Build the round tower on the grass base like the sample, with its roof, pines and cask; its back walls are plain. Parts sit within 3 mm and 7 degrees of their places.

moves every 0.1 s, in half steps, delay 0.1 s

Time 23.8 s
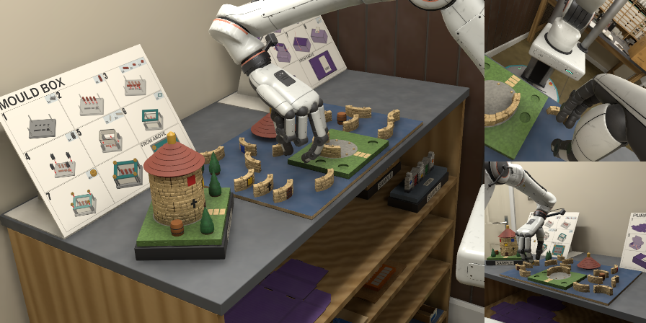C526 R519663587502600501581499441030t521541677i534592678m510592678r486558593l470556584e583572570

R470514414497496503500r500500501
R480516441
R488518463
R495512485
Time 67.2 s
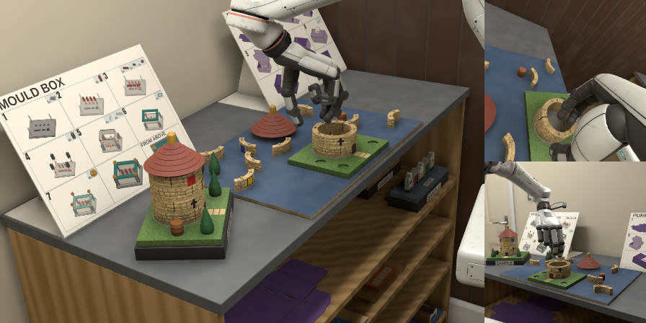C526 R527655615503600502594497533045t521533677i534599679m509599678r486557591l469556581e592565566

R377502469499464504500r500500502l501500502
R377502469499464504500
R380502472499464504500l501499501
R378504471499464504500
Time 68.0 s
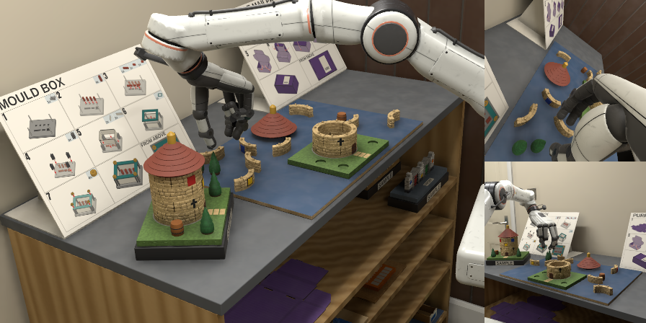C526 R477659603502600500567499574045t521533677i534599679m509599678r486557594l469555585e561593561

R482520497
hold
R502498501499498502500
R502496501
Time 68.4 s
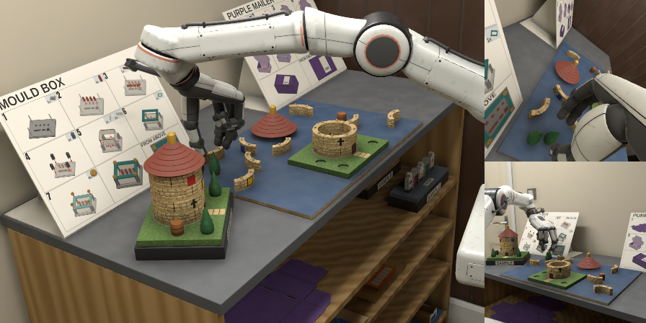C526 R473663602501600501565499576045t521533677i534599679m509599678r486557594l469555585e558598560

hold
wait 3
R504498501
R503498503
hold
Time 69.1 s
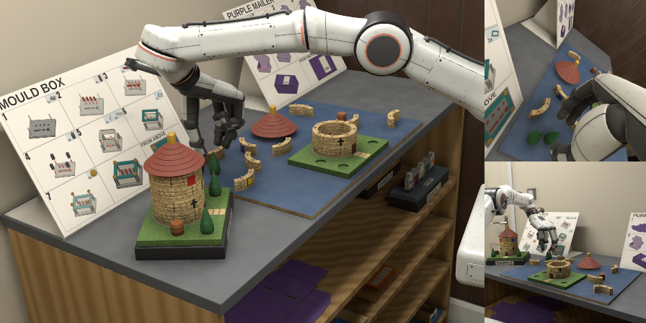C526 R473663602501600500564499576045t521533677i534599679m509599678r486557594l469555585e558598560

hold
hold
R504512500t500506500i500493500m500495500
R504528500
R503536499499500502500i500493500m500495500
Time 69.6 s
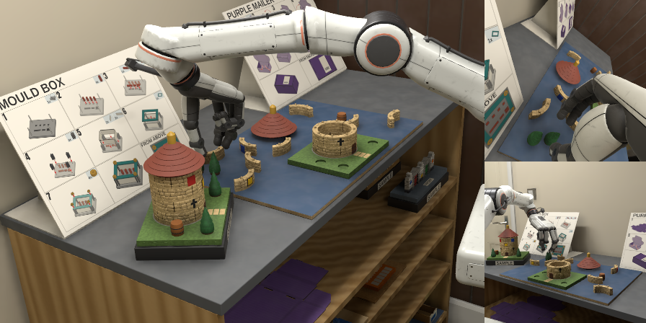C526 R473664602501600501564499576042t521535677i534598679m509598678r486557594l469555585e558598560

R503536499t500505500i500493500m500495500
R504530500t500505500i500493500m500495500
R504522500t500505500i500493499m500495500
R502512501t500505500i500493499m500495500
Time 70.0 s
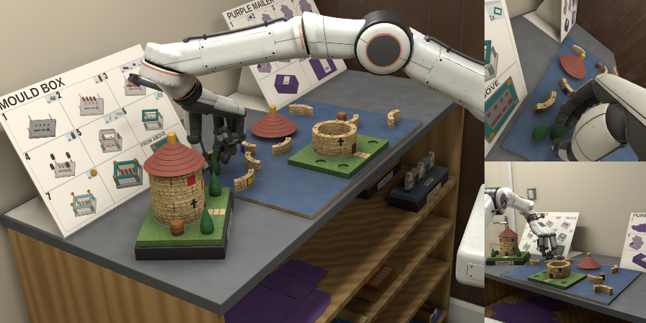C526 R473672602500600500564500576026t521542677i534588679m509591678r486557594l469555585e558598560

R502506501t500505500i500494500m500495500
Rt500500499i499500500m500495500
Rt500499500m500498500
Rt500505499i499497499m500499499r500500499l501501499
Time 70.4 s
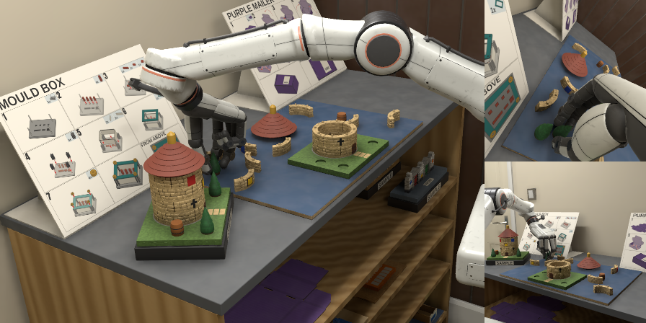C526 R473674602500600500564500576018t521545677i534583679m509586678r486557594l469555585e558598560

Rt501510498i499494499m500498499r500500496l501501497
Rt501512497i499493498m500497498l501501496
R504494501t501512497m500496498r500500496l501501496
R506472502t501511497r500500496l501501496
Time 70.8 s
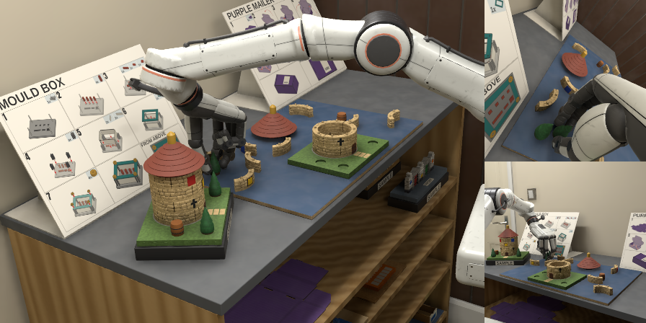C526 R473674602500600500564500576017t521546677i534583679m509585678r486557591l470556582e558598560

R513446505r500500496
R539434510500498500500r500501496l500501497
R566438517500496500500r500501496l500501497
R588450522500494500500
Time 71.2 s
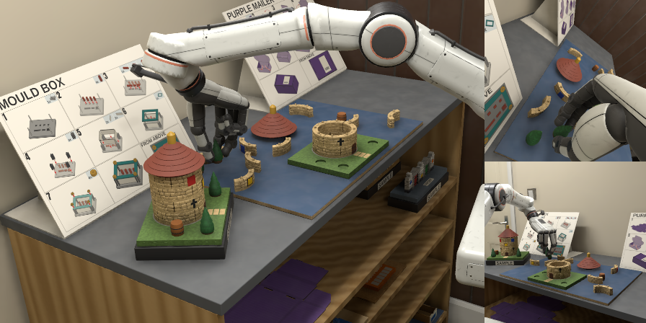C526 R477665603500600500564500577017t521546677i534583678m509585678r486557586l470557578e562592560

R599464527500492500500r499501496l500501497
R609476528501492498500
R615480529501492498500
R623484531501490498500r500502498l500501498
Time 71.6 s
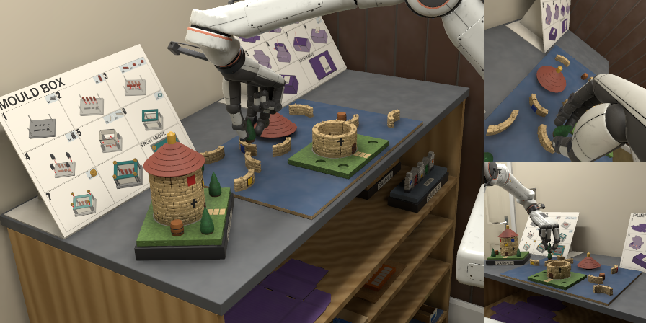C526 R497657608499600500559500581017t521546677i534583678m509585678r486558582l469559574e582571560

R622484533499490497500
R622484533500492496500
R621484531501492496500r499502499
R621484531501492498500
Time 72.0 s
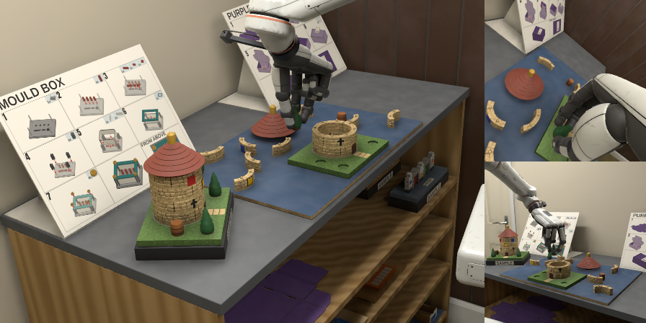C526 R523654615499600499553501585017t521546677i534583678m509585678r486560580l469560572e606558558

R625484532501492498500
R622492533501490496500
R618506532501490496500
R599532527501494496500
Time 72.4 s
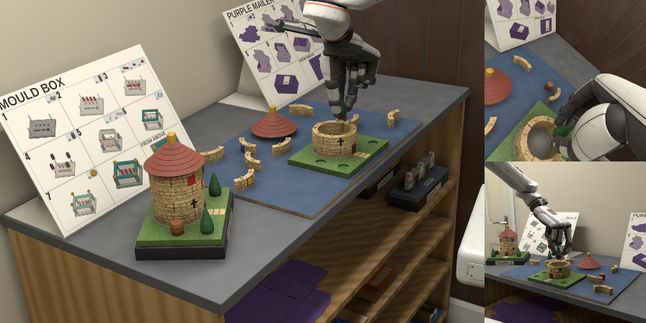C526 R550651621499600499546501589017t521546677i534583678m509585678r485561579l469560572e630553552

R572564519503496499500
R537574510
R516566504
R501540503501500496500
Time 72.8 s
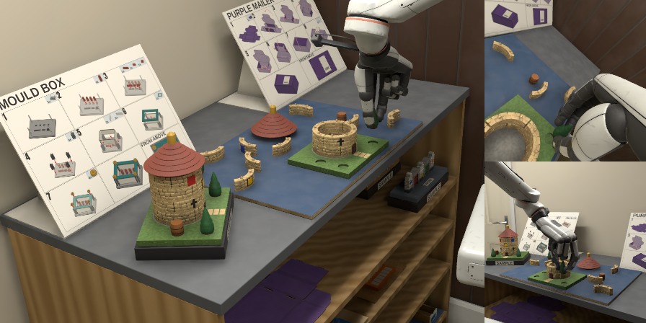C526 R566663625499600499542501591017t521546677i534583678m509585678r485561579l469560572e638553548

hold
R500500500
Rt501507498i500495499m499497499
hold
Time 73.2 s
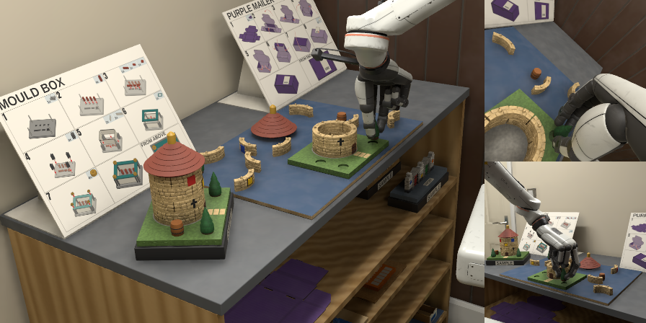C526 R566668626501600500542500591017t521546677i534583678m509585678r485561579l469560572e635553550

R500500500l501499501
Rt501508498
R498502499
hold
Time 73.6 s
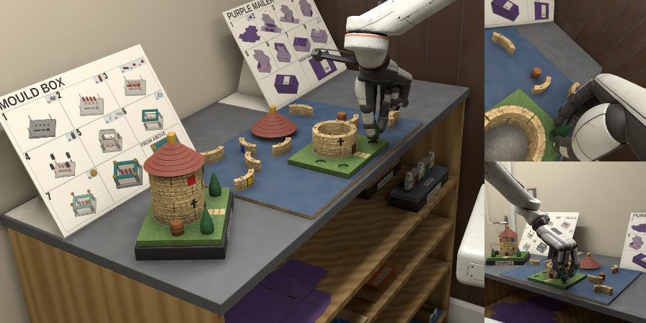C526 R566668626501600500542500591017t521546677i535582679m508585678r485561580l469559572e635553550

hold
hold
R500506500502500501500
R500514500504500501500
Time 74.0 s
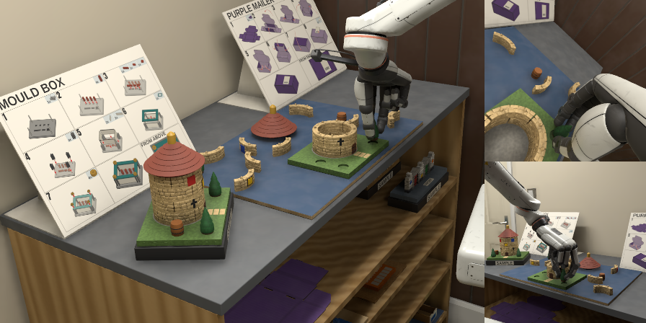C526 R566668626501600500542500591017t521546677i535582679m508585678r485561580l469559573e634553550

R502516501
R502512501
R502510501
R500508500
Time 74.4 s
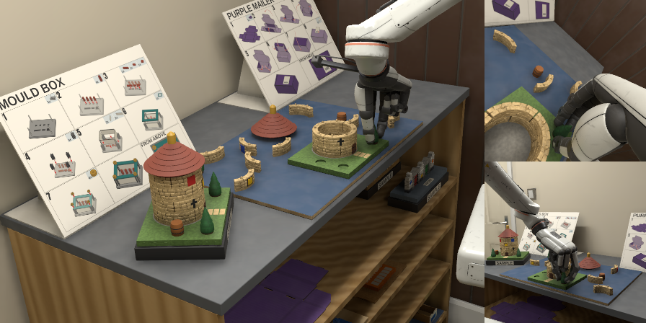C526 R566671626500600502542498591017t521546677i535582679m508585678r485561580l469559573e633553551

hold
Rt502509498
Rt502510498i498495498
Rt502511498i498494498m500496499
Rt501508498i499496498m500497499
R502506501t500502500i500498500m500499500
Rt500499500i501500500m500501500l500500501
Rt500498500i500501500m500502500l500500501
